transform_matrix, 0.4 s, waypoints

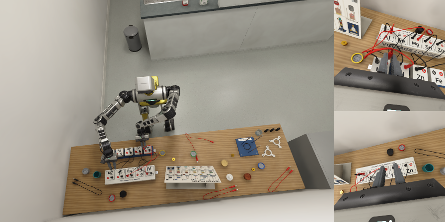R 643 -319 1086, 64 0 -77, 0 -100 0, 23. L 484 -97 960, 76 1 -64, 1 -100 0, 10. Base. Camera 859 144 2467, -42 -1 -91, 10 99 -5
right matrix: 0.772 0.005 0.636 0.643 0.004 -1.000 0.002 -0.319 0.636 0.001 -0.772 1.086; gripper: 0.023
left matrix: 0.645 0.006 0.764 0.484 0.002 -1.000 0.005 -0.097 0.764 -0.002 -0.645 0.960; gripper: 0.010
base: 0.000 0.000 0.000

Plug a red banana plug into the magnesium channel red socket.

right matrix: 0.771 0.005 0.636 0.643 0.005 -1.000 0.003 -0.319 0.636 0.001 -0.771 1.086
left matrix: 0.641 0.000 0.767 0.484 -0.002 -1.000 0.002 -0.097 0.767 -0.003 -0.641 0.935; gripper: 0.000
